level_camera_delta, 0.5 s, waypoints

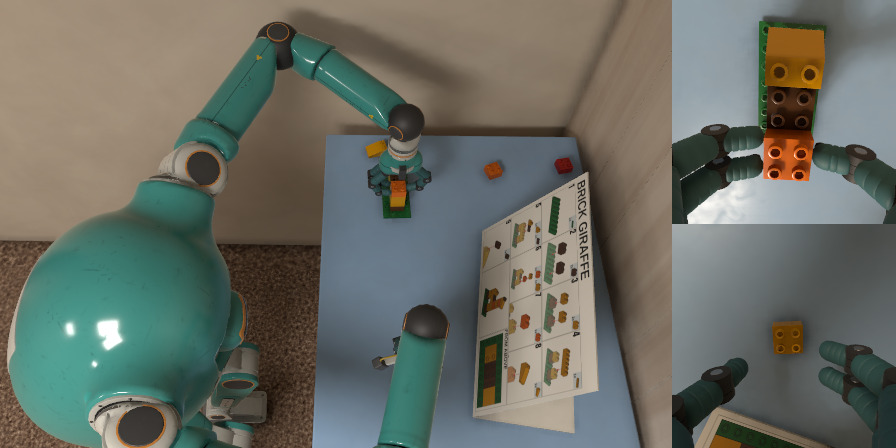R 124 1182 374, 0 100 -1, -32 1 95, 55, tips 0 -37 145, 12 35 146, -12 35 146. L 115 1185 796, -1 100 0, 100 1 3, 33, tips 0 28 129, 12 -22 130, -12 -22 130. Base. Camera 1253, -2 86 51, 100 2 0

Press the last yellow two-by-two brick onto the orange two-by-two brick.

R495515501500500500491t500505500i500496500m500496500 L500481498500501500512t500503501i500491500m500492500 B500500500
